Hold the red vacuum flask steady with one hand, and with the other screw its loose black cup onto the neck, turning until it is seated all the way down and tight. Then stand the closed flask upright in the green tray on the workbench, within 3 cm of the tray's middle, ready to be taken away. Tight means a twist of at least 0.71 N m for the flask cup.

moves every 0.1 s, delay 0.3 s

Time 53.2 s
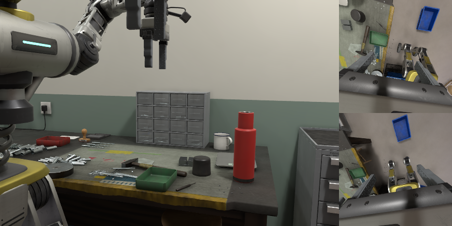C507 R491485377500600500472500404110e456442315 L490496462500600500472500404110e439445512

hold
L501500500
L505501499500501499500
L511502499499503498500e511507504
L519504498498504497500e518512507
L526507498497504497500e524515507
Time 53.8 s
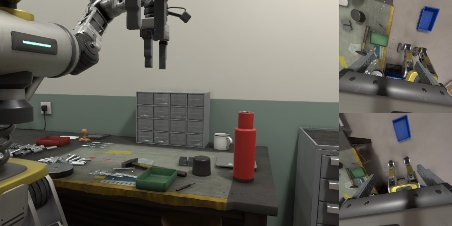C507 R491485377500600500472500404110e456442315 L490496462500600500472500404110e439445512

L531510497496504496500e527521508
L536513498494504494500e528529510
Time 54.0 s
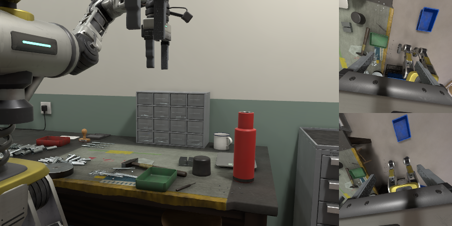C507 R491485377500600500472500404110e456442315 L492497461502600499470500405110e441447513

L541516500493503494500e528535510
L543520503492500494500e526540509
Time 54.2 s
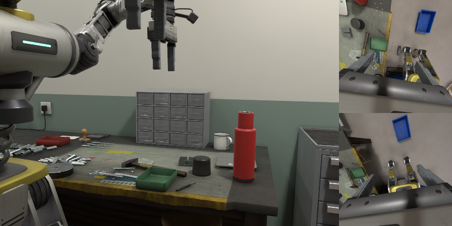C507 R491485377500600500472500404110e456442315 L498498461504600497467499406110e446450514

L543526508492497494500e522546508
L541532514492494494500e515552508
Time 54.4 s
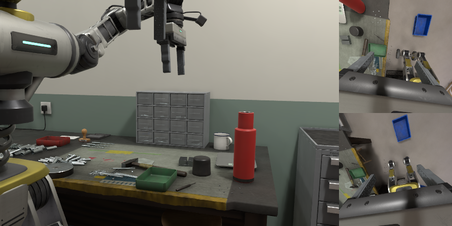C507 R491485377500600500472500404110e456442315 L506501460508599493464496407110e453456517

L537538521493491495500e508553506
L532542529494489497500e501553505
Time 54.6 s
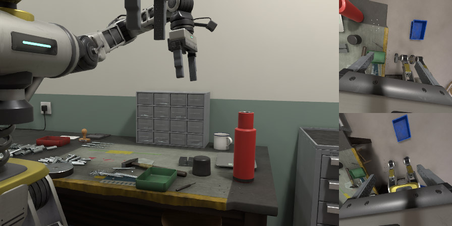C507 R491486377500600500472500404110e456442315 L515505461512598486463492407110e459464518

L524546536496487499500e493552503
L515549542498485500500e488545501
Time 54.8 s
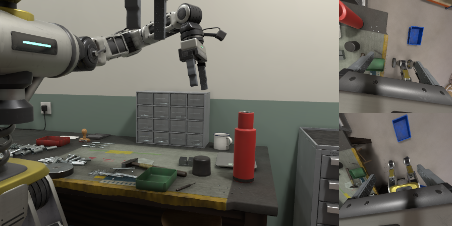C507 R491485377500600500472500404110e456442315 L524512464516597481467487407110e462475520

L507550544500485501500e483541500
L500546543501485501500e481534499
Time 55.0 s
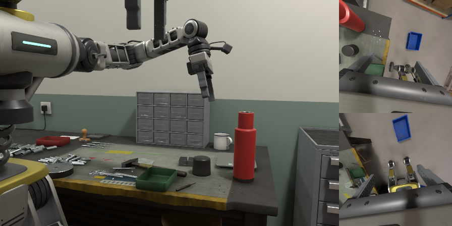C507 R491485377500600500472500404110e456442315 L533524472521595477476482404110e462492521

L494541539502487502500e480526499
L490533534502490503500e483518499
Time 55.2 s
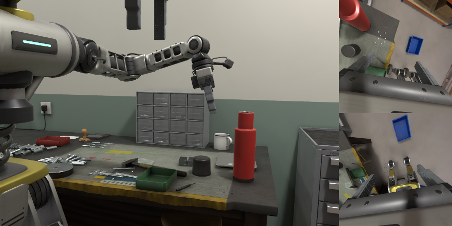C507 R491486377500600500472500404110e456442315 L535532479522595478485481403110e460497521

L491524525502492502500
L494515515502495501500
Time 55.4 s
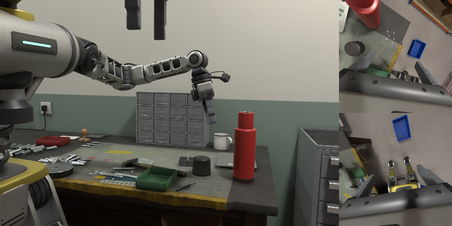C507 R491485377500600500472500404110e456442315 L536543489523595481496481402110e456505521

L497506506
hold
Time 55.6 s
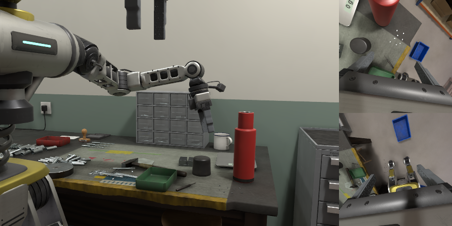C507 R491485377500600500472500404110e456442315 L533550496522596484504482402110e452509521

hold
L499507509502499497488
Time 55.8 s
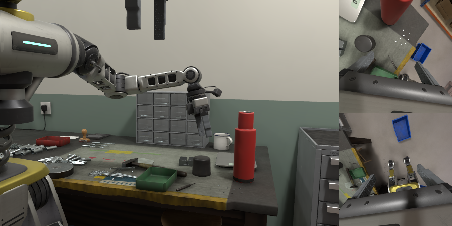C507 R491485377500600500472500404110e456442315 L532554500522596486509484402110e449511521

L497515519504498494500
L494522528506497491500
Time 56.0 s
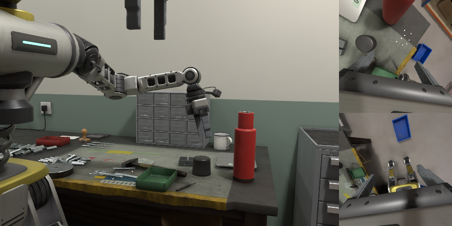C507 R491485377500600500472500404110e456442315 L532554500522597486509484402110e449512521

L493526533508497489500
L492527535508497488500
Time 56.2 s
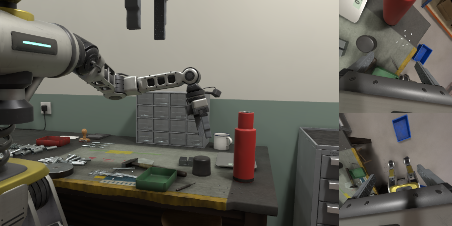C507 R491485377500600500472500404110e456442315 L532555502524596488509485402109e448513520

L493527535508497488500
L497530531507497490500
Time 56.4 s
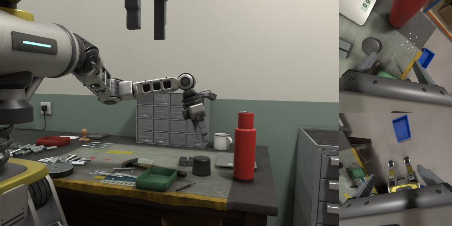C507 R491485377500600500472500404110e456442315 L530560508531595492510489401098e442518519

L503532524505498493500
L511533515503499496500
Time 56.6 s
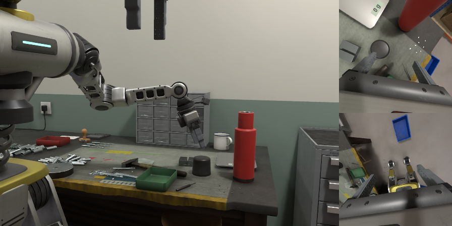C507 R491485377500600500472500404110e456442315 L529566516539592499512494401098e435523517

L516532507
L516527502
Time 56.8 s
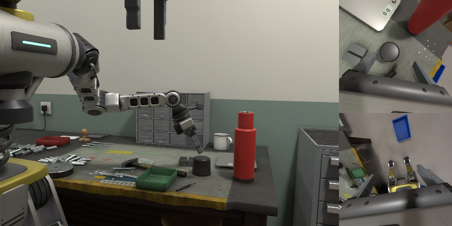C507 R491485377500600500472500404110e456442315 L528575524547588505514499401098e430528514

L512521501
L508513501
